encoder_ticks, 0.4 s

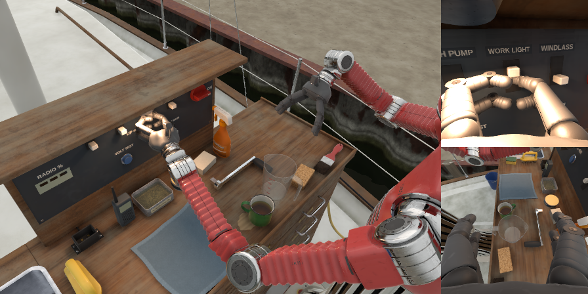R joints 52 36 -31 110 95 -88 59, 470 -77 321, 2 75 -66, 100 -1 2, 126, tips 18 -74 147, 18 74 147, -18 74 147, -18 -74 147. L joints 43 25 -22 73 -135 5 -105, 807 280 332, 96 -22 19, -21 -97 -9, 0, tips 0 0 147, 18 -11 108, -18 -11 108, -18 11 108. Torso joints 539. Camera 78 726 988, 49 -54 -69, -71 -70 4
2643,2454,1697,3303,3125,1052,2720,126,18,-74,147,18,74,147,-18,74,147,-18,-74,147,2534,2334,1795,2877,508,2104,852,0,0,0,147,18,-11,108,-18,-11,108,-18,11,108,539

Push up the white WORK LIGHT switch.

2629,2449,1682,3355,3075,1083,2791,126,18,-70,147,18,71,147,-18,71,147,-18,-71,147,2488,2335,1842,2940,490,2135,851,0,1,-1,147,18,-11,108,-18,-12,108,-18,11,108,539
